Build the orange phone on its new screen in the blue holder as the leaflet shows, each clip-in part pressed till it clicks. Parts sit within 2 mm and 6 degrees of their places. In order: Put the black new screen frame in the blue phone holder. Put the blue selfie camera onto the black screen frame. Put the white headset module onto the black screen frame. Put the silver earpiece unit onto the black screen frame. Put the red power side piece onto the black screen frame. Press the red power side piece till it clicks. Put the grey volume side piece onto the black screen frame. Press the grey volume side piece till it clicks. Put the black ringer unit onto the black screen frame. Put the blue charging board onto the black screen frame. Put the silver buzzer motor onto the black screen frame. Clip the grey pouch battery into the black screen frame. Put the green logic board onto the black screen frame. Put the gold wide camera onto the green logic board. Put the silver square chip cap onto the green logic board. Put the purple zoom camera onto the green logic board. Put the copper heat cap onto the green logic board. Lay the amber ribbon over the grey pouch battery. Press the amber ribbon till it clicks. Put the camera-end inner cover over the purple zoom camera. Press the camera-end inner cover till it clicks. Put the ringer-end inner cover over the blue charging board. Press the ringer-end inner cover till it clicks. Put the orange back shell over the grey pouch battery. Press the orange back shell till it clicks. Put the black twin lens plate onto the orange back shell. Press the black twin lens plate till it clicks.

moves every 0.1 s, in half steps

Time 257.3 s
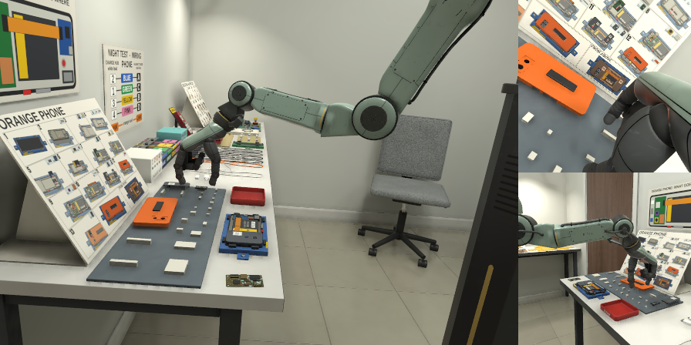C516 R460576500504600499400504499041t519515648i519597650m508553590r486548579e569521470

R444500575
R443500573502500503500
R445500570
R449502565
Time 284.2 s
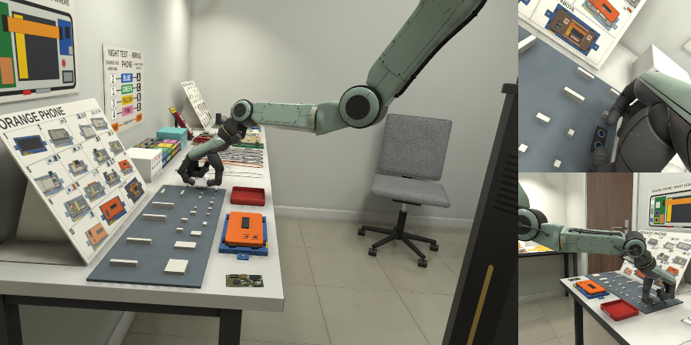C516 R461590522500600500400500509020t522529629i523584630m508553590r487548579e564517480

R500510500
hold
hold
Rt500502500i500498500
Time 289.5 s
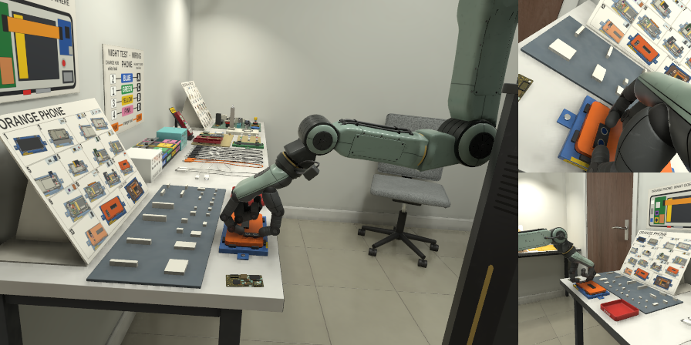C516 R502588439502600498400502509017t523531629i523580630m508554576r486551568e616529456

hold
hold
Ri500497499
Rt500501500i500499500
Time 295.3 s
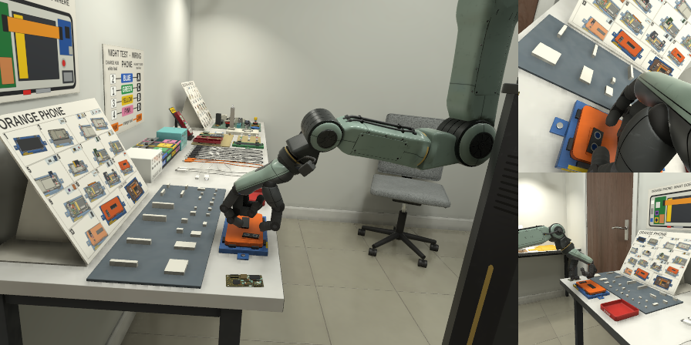C516 R501585439500600500403500523020t522529629i523583631m508552589r487548580e615529456

R499526498
R500518500
R500510500
R500504500
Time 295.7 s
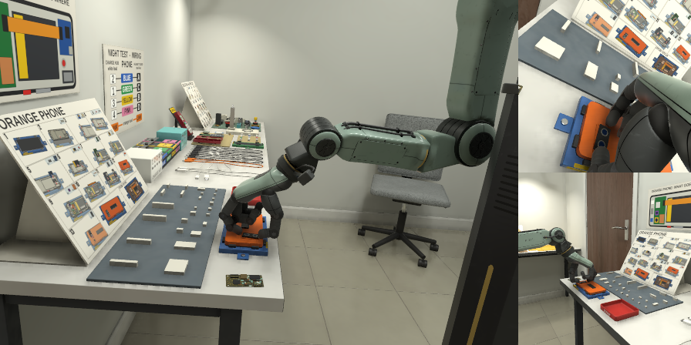C516 R501588439500600500403500523020t522529629i523583631m508552589r487548580e615529456

hold
hold
Rt500502500i500498500
Rt500505500i500495500
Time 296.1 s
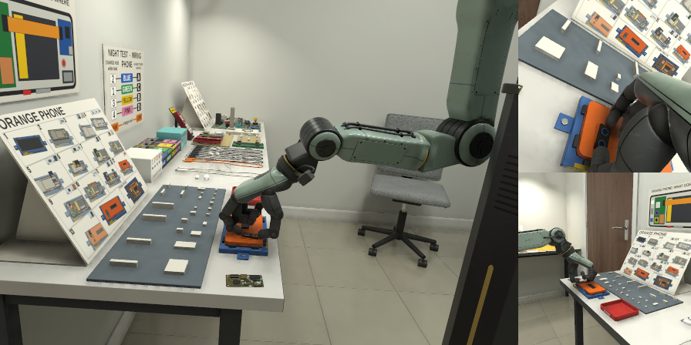C516 R501588439500600500403500523018t522530629i523582631m508552589r487548580e615529456

hold
Rt500499500i501495500
Rt500500499i500499499
Rt501503498i501497498m500500498r500500498
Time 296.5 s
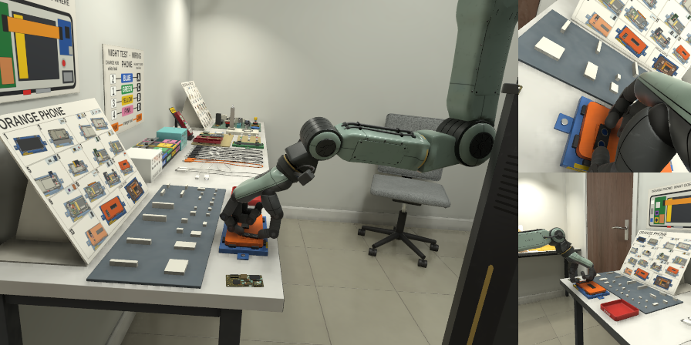C516 R501588439500600500403500523017t522530629i523579631m508552589r487548580e615529456

Rt501505498i501497498m500500496r500500496
hold
Rt500505498i500495498m500500496r500500496
Rm500500496r500500497
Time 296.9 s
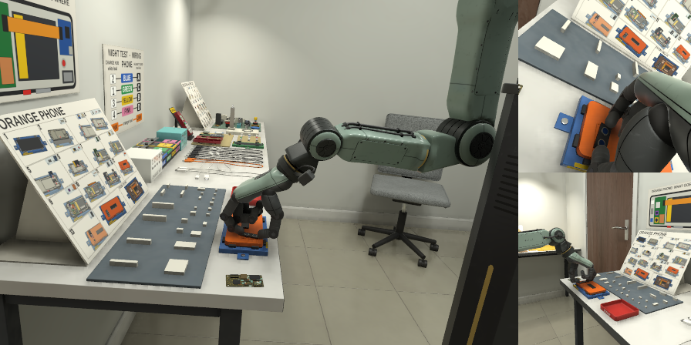C516 R501588439500600500403500523016t523531629i523580630m508552584r487549575e616529456

Rm500500496r500500497
Ri501496499m500500496r500501497
R500494500
R500488500500498500500m500500496r500501497
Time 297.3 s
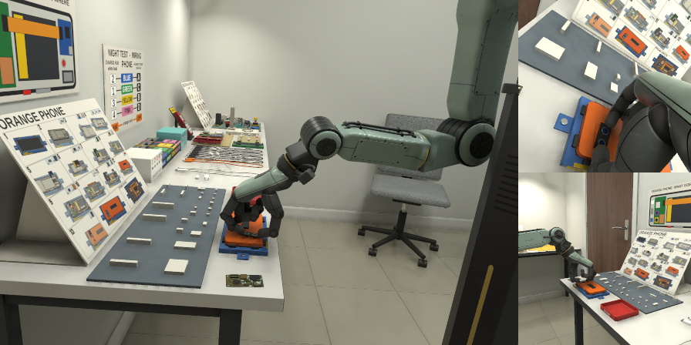C516 R501587439500600500403500522016t523531629i523580630m508552580r487549571e616529456

R500490500500492500500
R500494500500486500500m500501497r500501497
R500498500500484500500
R500498500500486500500
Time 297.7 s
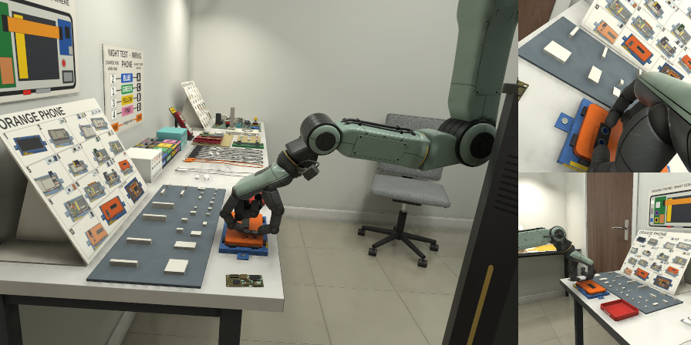C516 R501586439500600500401500512017t523531629i523580630m508553576r486551568e616529456

R500498500500490500500m500501499r500501499
hold
hold
R500508500502500495500
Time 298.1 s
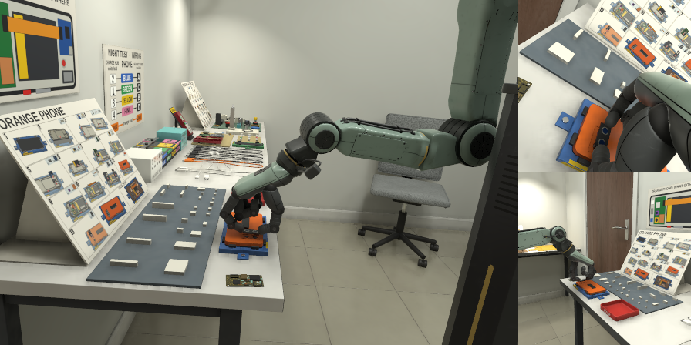C516 R501586439501600500400500509017t523531629i523580630m508554575r486551567e616529456

R502514499503498489500
R499512498502498492500
R499508498
hold
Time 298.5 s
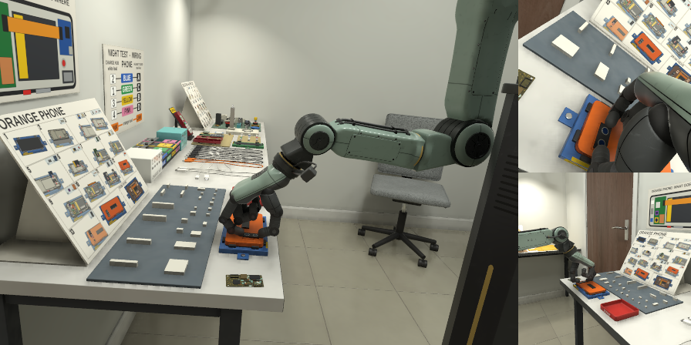C516 R501588439505600502400505509017t523531629i523580630m508554575r486551567e614529455

hold
hold
Rt500502499i500498500
Rt500501500i500500501
R503500501499500503500t500499500i500501500
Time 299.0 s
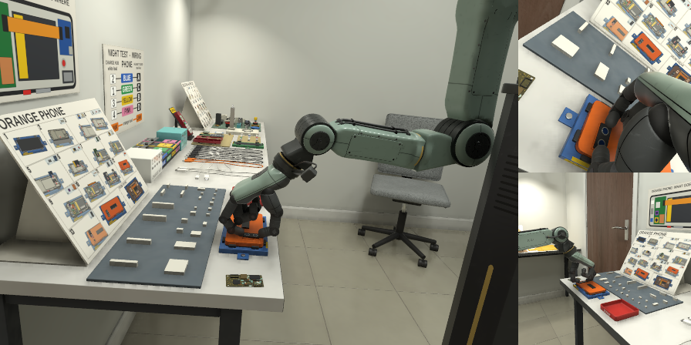C516 R501588439504600501400504508017t522531629i523580630m508554575r486551567e614529455

R503492501498502508500
R503488501498504508500t500498500i500501500
R500492500498502505500t500499500i500501500m500499505r500498504
R500498500m500499507r500499506
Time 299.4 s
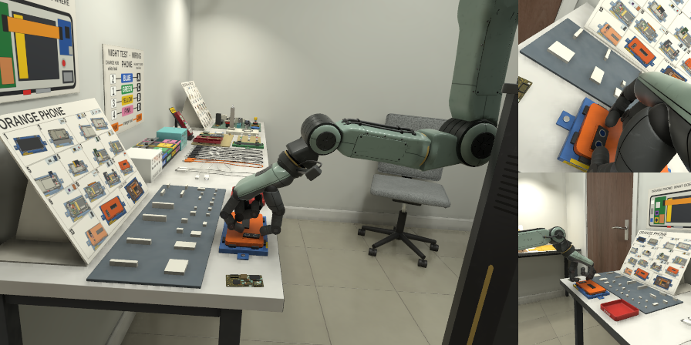C516 R501587439499600500401499510019t522529629i523581630m508553578r487550570e617529456

Ri499501500m500500507r500499507
Rt500501499m500500507r500499507
R500500500500504500500t500499499i499502500m500500506r500499506
R500500500500510500500m500499505r500499504
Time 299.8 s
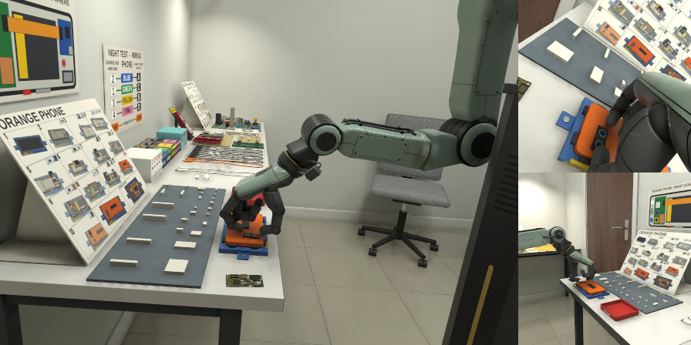C516 R502587439500600500401500512020t522529628i523583630m508553587r487549578e617529456

R500504500500512500500t500499500m500499503
R498510501
R498510501m500500501
R500504500
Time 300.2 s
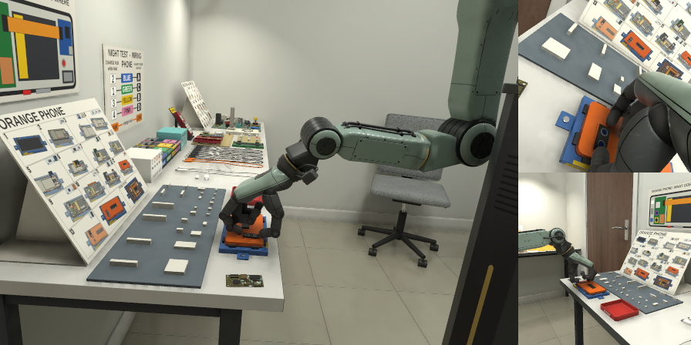C516 R501588439500600500401500516020t522529628i523584630m508552589r487549579e616529456

hold
Rt500502500i500499500
Rt500505500i501496500
hold
Rt500502500i501496500
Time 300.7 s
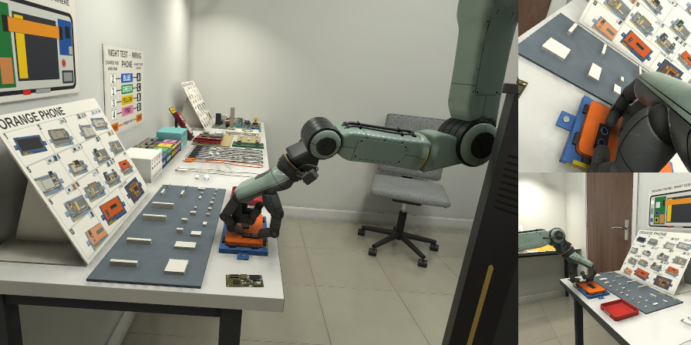C516 R501588439499600500401499516017t522531629i523581630m508552589r487549579e617529456

Rt500499500i500499500
Rt500502499i500497499m500500498r500500499
Rt500504498i500496498m500500496r500500496
hold
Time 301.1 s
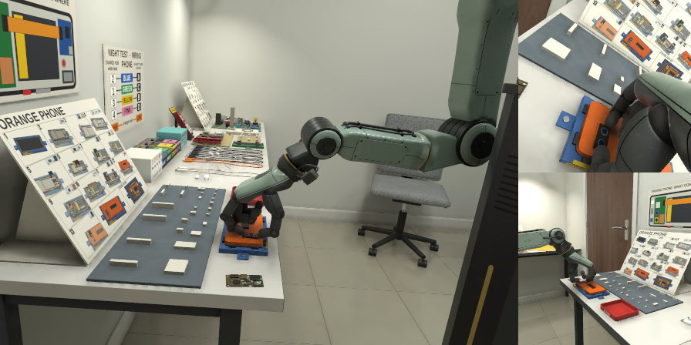C516 R501588439500600500401500516017t522531629i523581630m508553587r487549577e617529456

Rt501506498i501494498m500500496r500500496
Rm500500496r500500497
Rm500500496r500500497
Rt500505498m500500496r500501497
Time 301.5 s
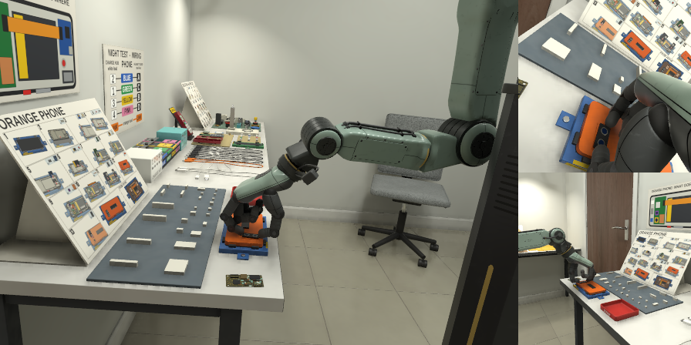C516 R501588439500600500401500516017t523531629i523581630m508553582r487549573e617529456

R500496500
R500494500500498500500m500500496r500501497
R500498500500490500500
R502502499500484500500m500501497r500501497
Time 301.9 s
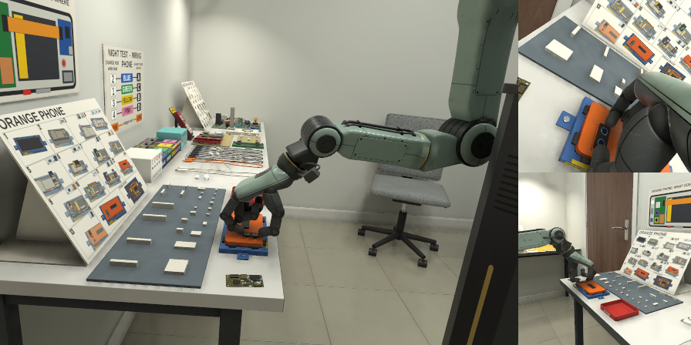C516 R501588439500600500401500511017t523531629i523581631m508553577r487550569e617529456

R502504499500488500500
R500506500
hold
hold
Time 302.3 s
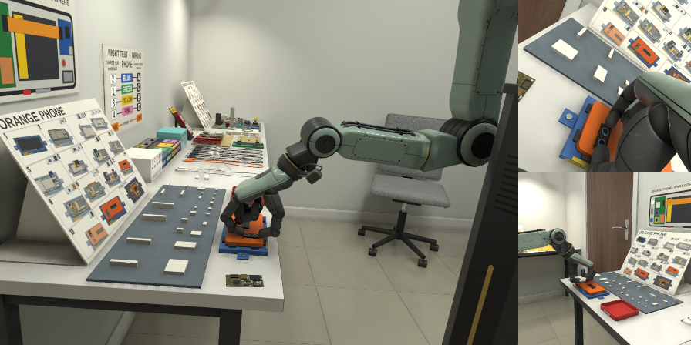C516 R501588439499600500400499508017t523531629i523581630m508554576r487551568e617529456

R500498500
R500494500
R500494500
hold
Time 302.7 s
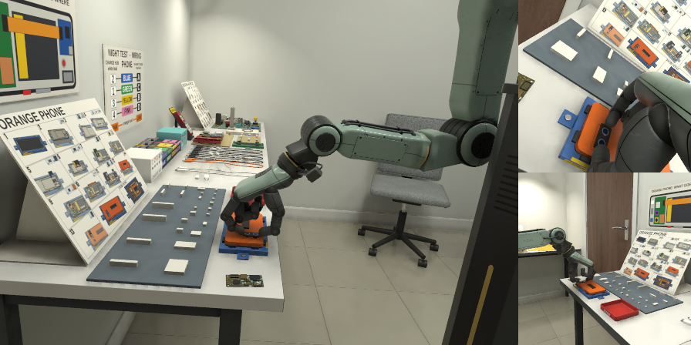C516 R502587439500600500400500508017t523531629i523581631m508554576r487551568e617529456

hold
R500500500500494500500
R500500500500488500500
hold
R500502500
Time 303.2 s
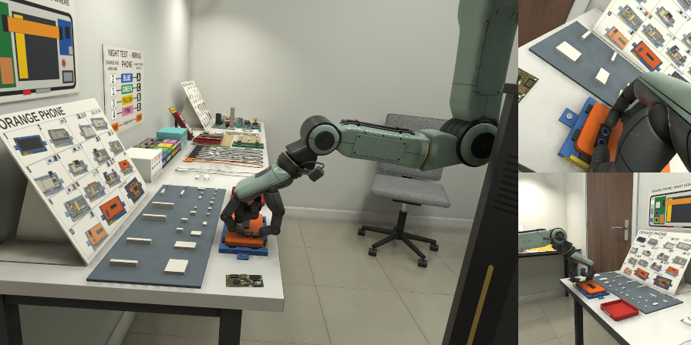C516 R502587439499600500400499502017t523531629i523581631m508554576r487551568e617529456

R500506500
R500508500
hold
hold
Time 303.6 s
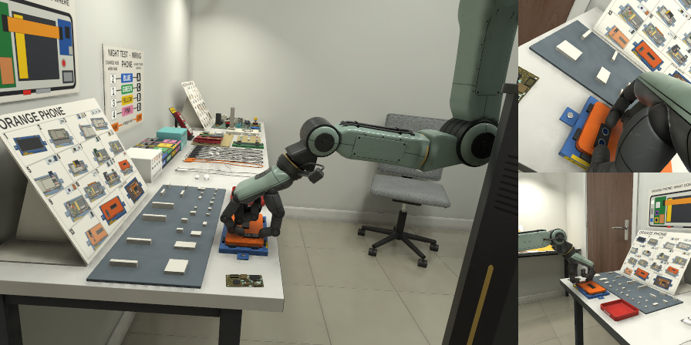C516 R502588439499600500400499502017t523531629i523581631m508554576r487551568e617529456

R502500499
R503498498
R502500499
R502504499
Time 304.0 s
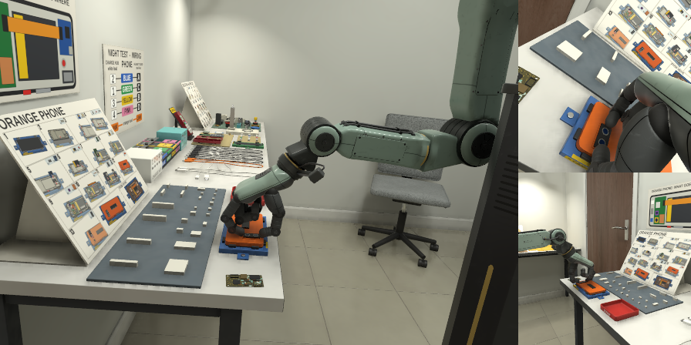C516 R502588439499600500400499503017t523531628i523581631m508554576r487551568e617529456

hold
hold
R500500500
hold
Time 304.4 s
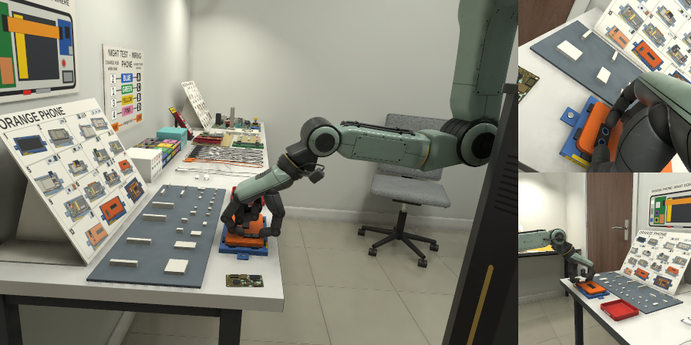C516 R502588439499600500400499503017t523532628i523581631m508554576r487551568e617529456

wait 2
Rt500503499i501496498r500501500
Rt500501500i500499500r500501500
Rt500499500i500501500r500499500
Rr500499500
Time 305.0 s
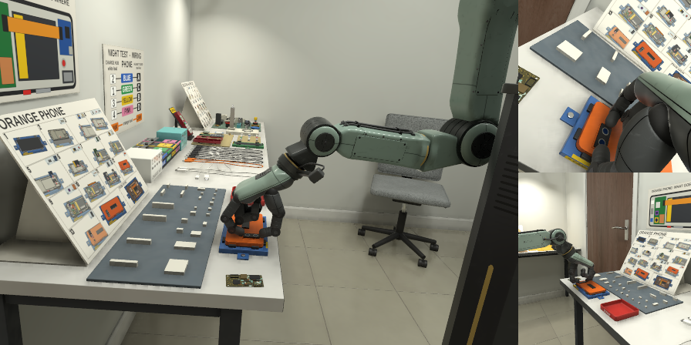C516 R502588439500600500400500503017t523531629i523581631m508554576r487551568e617529456

Rt500498500i500502500
hold
R500498500
R500492500i500501500m500499504r500499504
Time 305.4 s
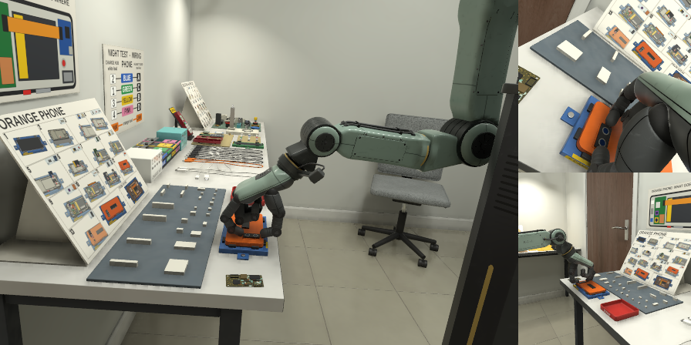C516 R502588439500600500400500503020t523530629i523583631m508554576r487550568e617529456

R500488500m500500507r500499506
Rm500500507r500500508
R500498500m500500507r500499507
Rm500499506r500499505
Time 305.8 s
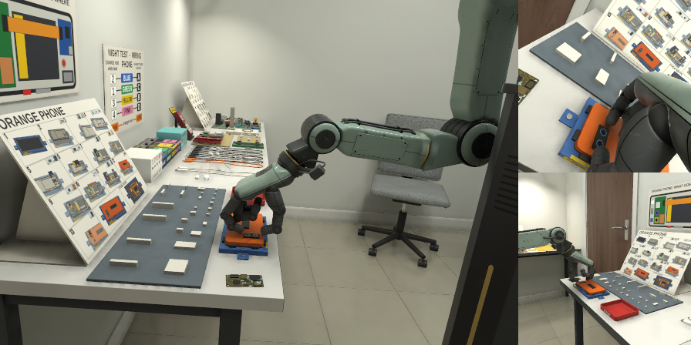C516 R502587439500600500400500503020t523529629i523584631m508553584r487549576e618529456

Rm500499505r500499503
Rt500503500i500497500m500500503r500500502
Rt500505500i500495500
Ri500495500
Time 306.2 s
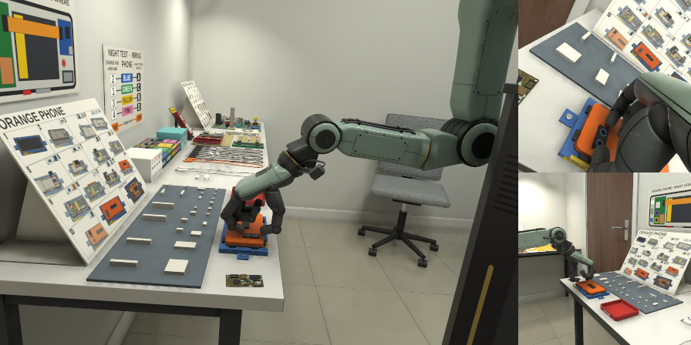C516 R502587439500600500400500503016t523532629i523581631m508552589r487548580e618529456

Ri501495500
Ri501495500
Rt500501500i501495500
Rt499502500i500495500
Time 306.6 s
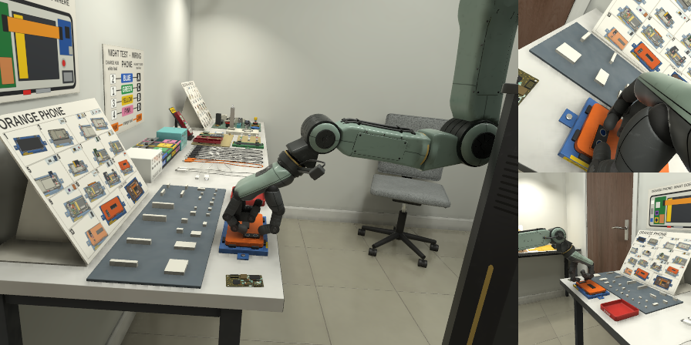C516 R502587439500600500400500503010t523535629i524575631m508552590r487549580e618529456

Rt500503500i500495500
Rt500504500i501495500
Rt500504500i501495500
Rt500503500i501495500
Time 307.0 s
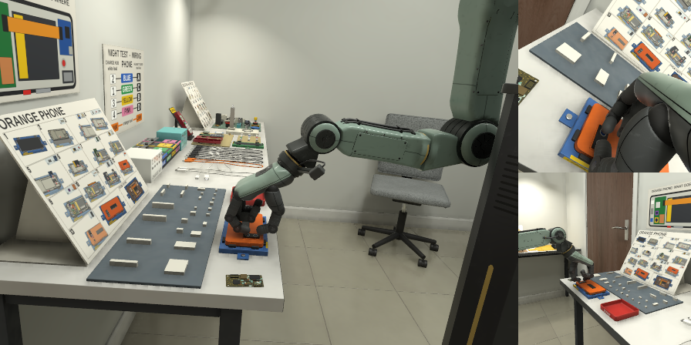C516 R502587439500600500400500503003t522539629i525569631m508552590r487549580e618529456

Rt500503500i500495500
Rt500504500i500495500
Rt500504500
Rt500505500
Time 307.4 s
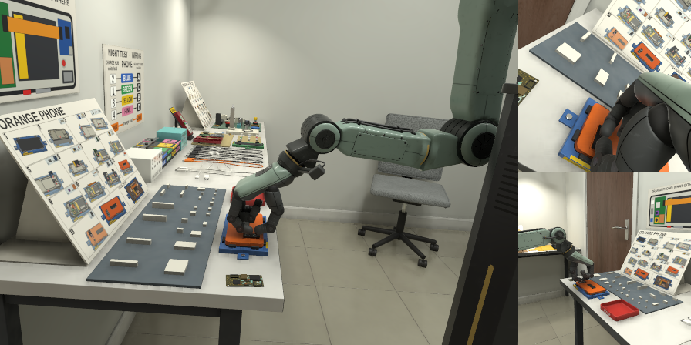C516 R502587439500600500400500503000t522543629i525563631m508552590r487549580e618529456

Rt500505500
Rt500505500
R497504502t500505500
R497508502t500502498i500497498m500500499r500500499
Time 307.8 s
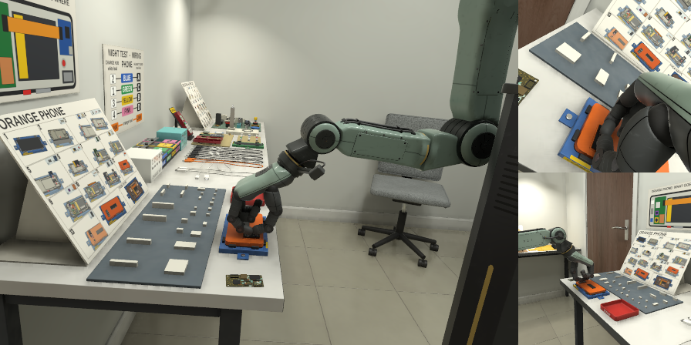C516 R502587439499600500400499503000t522548630i525563632m508553590r487549580e617529456

R498510501i501497498m500500496r500500497
R501512502t501502498r500500496
R503516501t501507497i501493497m500500496
R504518500t502514493i502488493m500500496r500500497
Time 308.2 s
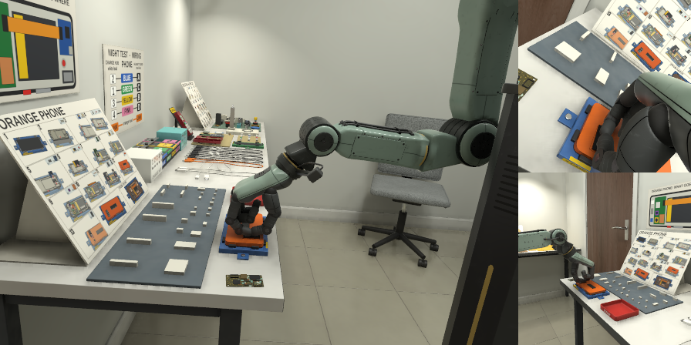C516 R501588439499600500400499503000t522547628i525562630m508553585r487549576e617529456

R505522502t503518490i503484490m500500496r500500497
R507524501m500500496r500500497
Rm500500496r500501497
R507522501m500500496r500501497
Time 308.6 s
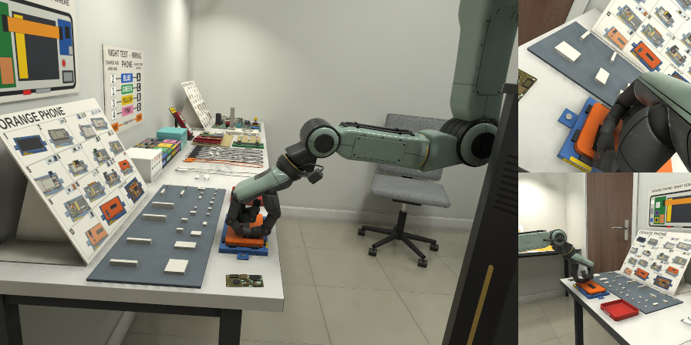C516 R501588439498600499400498503000t522549627i526561629m508553580r487549572e617529456

Rm500500497r500501497
Rm500501497r500501497
R506516499
R504502500r500501498
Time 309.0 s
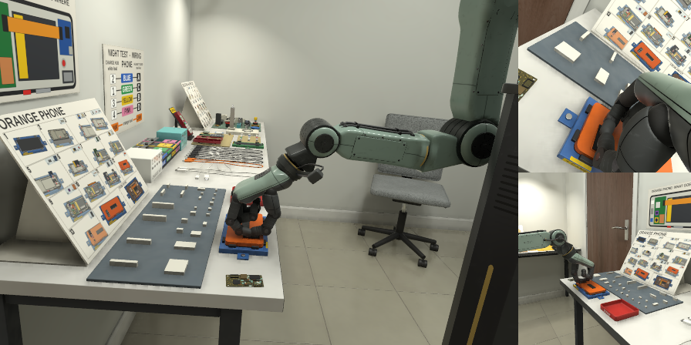C516 R501588439498600499400498503000t522549627i526561629m508554576r487550569e617529456

R503490501t503515492i503486492r500501499
R502480499t502509495i501493496m500499504r500499503
R503470501t501501499i500501500m500499510r500498509
R502458503t501494500i499509501m500499508r500499509
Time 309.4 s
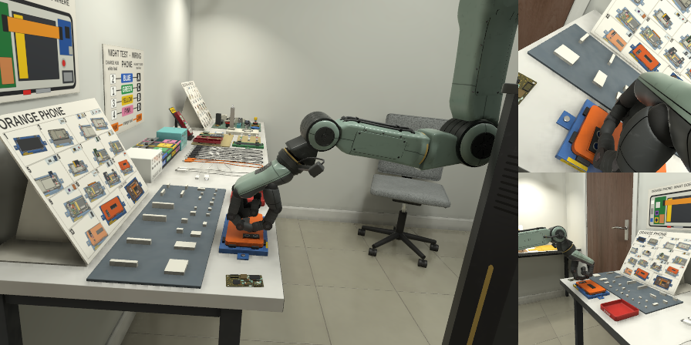C516 R501584439499600500400499503000t522548628i525562630m508553580r487549572e617529456

R503444510t500490501i498512501r500499507
R507428526499504498500t500488502i498513500m500500503r500499504
R516426546499506498500t499488500i498512500
R524442564502506499500t500489500i499511500m500500503
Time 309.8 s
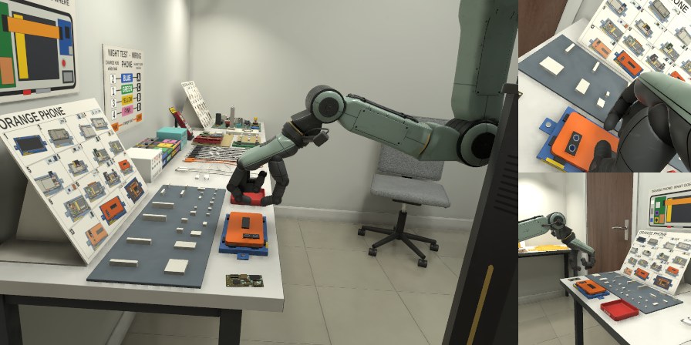C516 R503570445499600499400499505010t522536629i523577630m508552587r487548579e618529455

R528458571502506499500t500489499i499511500m500500503
R524470560501506497500t500492500i499508500
R516478541501506497500t500495500
R507490521
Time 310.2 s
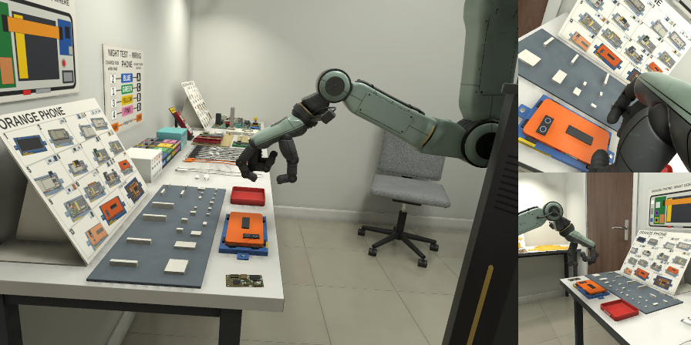C516 R509562457500600499400500509026t522525628i522588630m508552589r487548579e622529453

hold
hold
hold
hold
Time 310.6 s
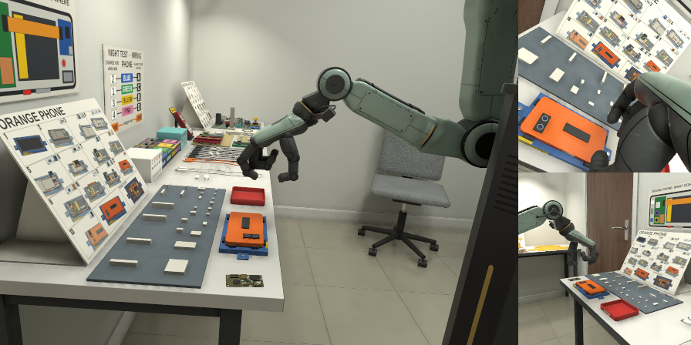C516 R509562458500600500400500510027t522524629i522588630m508552589r487548579e621529453

hold
hold
hold
hold
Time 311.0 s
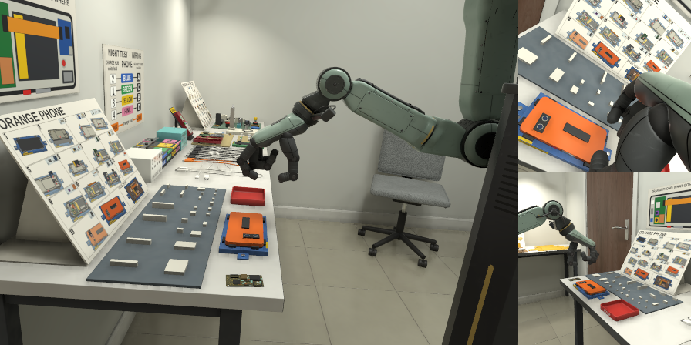C516 R509562458500600500400500510027t522524629i522588630m508552589r487548579e621529453

done
